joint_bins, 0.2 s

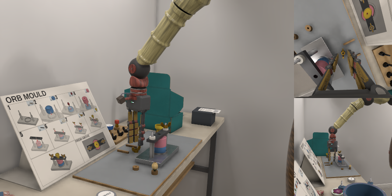R joints -15 59 23 57 0 40 99, 734 196 883, 1 0 -100, 99 11 1, 33. Torso joints 417. Camera -197 811 1259, 80 -57 -19, -57 -82 4

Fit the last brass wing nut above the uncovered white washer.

128 128 128 128 128 128 128 64 128
